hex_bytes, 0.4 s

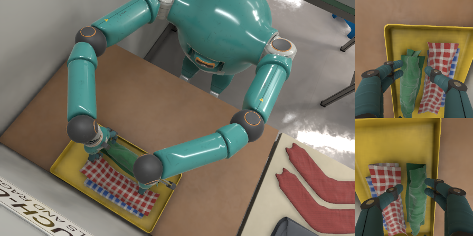R -200 793 152, 1 100 0, 51 0 86, 44, tips 0 -31 145, 12 30 147, -12 30 147. L -35 790 50, 0 100 -2, -51 -2 -86, 44, tips 0 31 145, 12 -30 146, -12 -30 147. Base. Camera 1669, 6 95 32, 100 -7 0

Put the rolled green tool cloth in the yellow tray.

7FE84C6538878027FF9228007B780080084B80080084B8008407A96577928038009248008498008007B68008007BA800800800800
